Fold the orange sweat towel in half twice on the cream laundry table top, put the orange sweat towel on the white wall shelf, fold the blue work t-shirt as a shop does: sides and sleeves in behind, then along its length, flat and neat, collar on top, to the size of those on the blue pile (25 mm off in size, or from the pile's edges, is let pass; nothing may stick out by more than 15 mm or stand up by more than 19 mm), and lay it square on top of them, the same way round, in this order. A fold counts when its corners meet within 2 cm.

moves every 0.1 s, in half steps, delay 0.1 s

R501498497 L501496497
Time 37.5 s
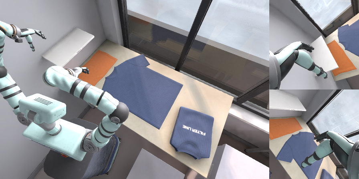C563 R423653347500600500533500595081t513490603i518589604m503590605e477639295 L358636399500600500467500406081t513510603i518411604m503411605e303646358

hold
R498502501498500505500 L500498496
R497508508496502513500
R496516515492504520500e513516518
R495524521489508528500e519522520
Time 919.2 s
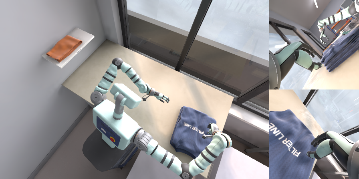C563 R621749297501600500541500591026t513520604i518559605m504559606e568743232 L553753353566567466441574531031t513483605i517439605m503439605e459708415

R452498524499496503500
R449498523501496502500i500499500
R447500524501496502500
R448500526500496500500
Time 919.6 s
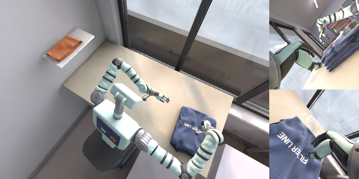C563 R610749302500600500538500592026t513520604i518559605m504559605e567744231 L553753353566567466441574531031t513483605i517439605m503439605e459708415

R450500525500496500500
R450500525501496502500
R450502525501496502500
R448504526500496500500
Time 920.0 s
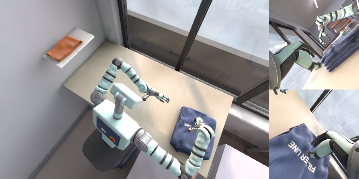C563 R599750308500600499536501593026t513520604i518558605m504559605e566744230 L553753353566567466441574531031t513483605i517439605m503439605e459708415

R447510529
R447516529
R457520521
R469524513e502516504
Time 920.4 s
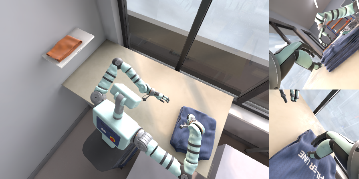C563 R588753314500600499534501594026t513520604i518558605m504559605e566744230 L553753353566567466441574531031t513483605i517439605m503439605e459708415

R481530507e500524500
R491534504
R496538502
R498536501
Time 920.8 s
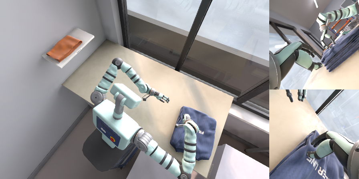C563 R584760316500600499534501594026t513520604i518558605m504559605e566748229 L553753353566567466441574531031t513483605i517439605m503439605e459708415

R496522500
hold
hold
hold
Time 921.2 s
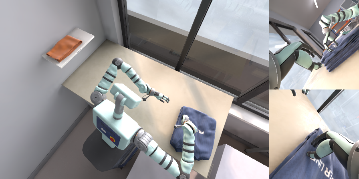C563 R584766316500600499534501594026t513520604i518558605m504559605e564751229 L553753353566567466441574531031t513483605i517439605m503439605e459708415

Rm499500500
hold
R499498498
R502498499
Rt500501500
R497496499
hold
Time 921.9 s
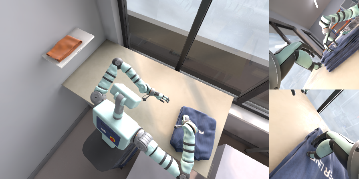C563 R585766316500600499534501594025t513520604i518558605m503559605e565751229 L553753353566567466441574531031t513483605i517439605m503439605e459708415

Rm500500499
hold
R496500500502500499500m501500500
R495502498
Rt500499500
R497500499
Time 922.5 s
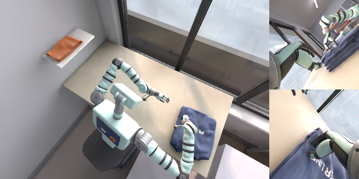C563 R584767316500600500534500594025t513521604i518558605m504559605e564752228 L553753353566567466441574531031t513483605i517439605m503439605e459708415

Ri500501500
R497500499
R499500498
Rm499500500
R499500498
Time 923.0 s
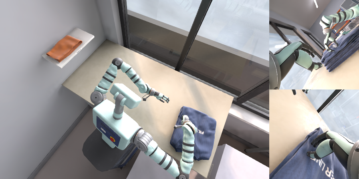C563 R585767316500600500534500594025t513520604i518558605m504558605e564753228 L553753353566567466441574531031t513483605i517439605m503439605e459708415

hold
hold
Rm500500501
R497500499
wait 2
R499484498t500496500i500503500m500503500
R501468497t500490500i501509500m500510500
R501460497500502500500t500484500i500513500m500516500
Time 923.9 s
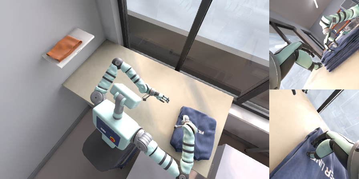C563 R585765316500600500534500594029t513518604i518560605m503560606e564751228 L553753353566567466441574531031t513483605i517439605m503439605e459708415

R500456496t500490500i500509500m500510500
R499454489500502500500t500496500m500503500
R501454484
R504456480500504500500t500501500
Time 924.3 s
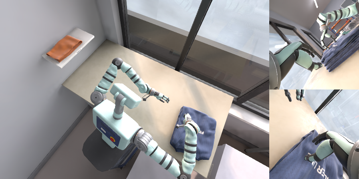C563 R586757315500600500535500593051t513507604i518571605m503572606e565747229 L553753353566567466441574531031t513483605i517439605m503439605e459708415

R502458477
R503462474500502500500
R501468475500502500500
R499482485
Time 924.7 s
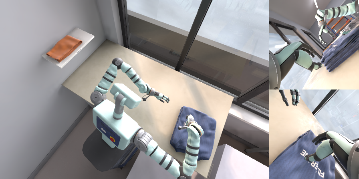C563 R587749310500600501537500593050t513508604i518571605m503571606e565745228 L553753353566567466441574531031t513483605i517439605m503439605e459708415

hold
R497496499
hold
R499494498t500497500i500502500m500503500 L496496500t500502500i500498500m500497500
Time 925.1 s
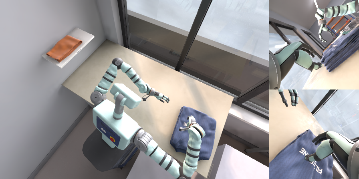C563 R587747308500600500538500593050t513508604i518571605m503571606e564745228 L553753353566567466441574531031t513483605i517439605m503439605e459708415

R511488490t500492500i500508500m500508500 L493492499501500502500t500508500i500492500m500491500
R523482479t500487500i500513500m500513500 L489488501t500513500i500487500m500486500
R530480471t500484499i500513500m500516500 L487484502502500504500t500517500i500484500m500484500
R531478469i500510498m500511499 L486484503502500504500t500518499i500483500m500483500
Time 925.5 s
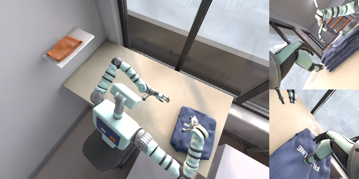C563 R591745305499600501538500593071t512498605i518582606m503581606e564744228 L552752353565568467440573531051t513492605i518428606m503428605e458707415

R532478466 L485482501502500504500t500516498i500486499m500485500
R533478463 L483482502503500505500i500492498
R534478461 L484480504503500505500
R535478458 L481480503503502505500
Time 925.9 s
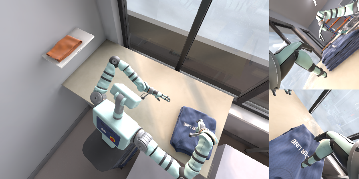C563 R599741297499600501538500593081t512489603i518586605m503589605e564744227 L549749354563571468437571532081t513510603i518413605m503411605e454702414

R532480457 L481478503503500505500
R532480457 L481478503503500505500
R531482455 L481476503503500505500
R530484454 L479476504504500507500
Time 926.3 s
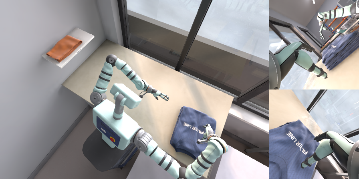C563 R608737288499600501538500593081t512489603i518586605m503589605e564743227 L545745355560574469434567534081t513511603i517415605m503411605e450696413

R527484451e505496506 L479478504504500507500
R524484450 L482478504503500505500
R523486448 L482478504503500505500
R521486447 L481478503503500505500
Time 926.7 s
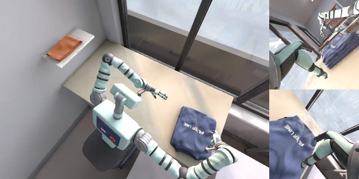C563 R614734277499600501538499593081t512489603i518586605m503589605e564742227 L541740356556577471431563535081t513511603i517415605m503411605e445691412

R516488447 L481480503504502504500
R514488446 L483482502503500505500
R513490449 L486482503502500504500
R511492450 L486484503502500504500
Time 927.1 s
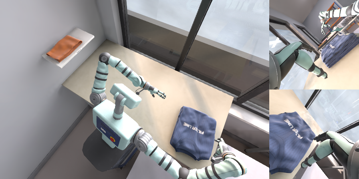C563 R619733265499600501538499593081t512489603i518586605m503589605e563740227 L538737356553580473429560537081t513511603i517415605m503411605e440687410

R510492453497500499500 L486486503502500504500
R506492459 L489486501502500504500
R502494477 L494492501
R498496492
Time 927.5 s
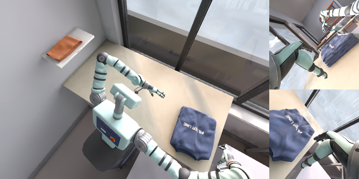C563 R621732255500600500538500593081t512489603i518586605m503589605e563737227 L536734357551582474427557537081t513511603i517414605m503411605e437685409

hold
L496496500
hold
hold
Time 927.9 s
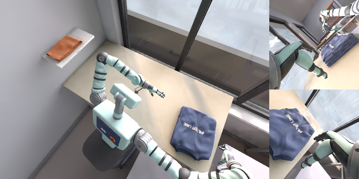C563 R621732255500600500538500593081t512489603i518586605m503589605e563737227 L536734357551582474427557537081t513511603i517414605m503411605e436685409

hold
R496494500
hold
hold
hold
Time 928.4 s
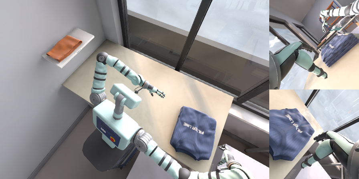C563 R621732255500600500538500593081t512489603i518586605m503589605e563737226 L536734357551582474427557537081t513511603i517414605m503411605e436685409

hold
hold
hold
hold
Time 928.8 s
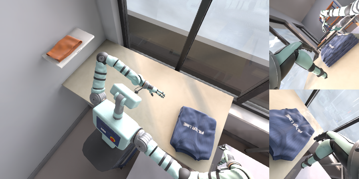C563 R621732255500600500538500593081t512489603i518586605m503589605e563737226 L536734357551582474427557537081t513511603i518414605m503411605e436685409

hold
hold
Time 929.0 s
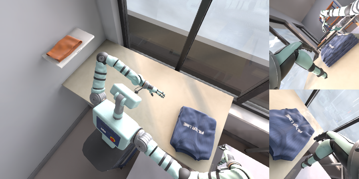C563 R621732255500600500538500593081t512489603i518586605m503589605e563737226 L536734357551582474427557537081t513511603i518414605m503411605e436685409

hold
hold
hold
hold
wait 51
done
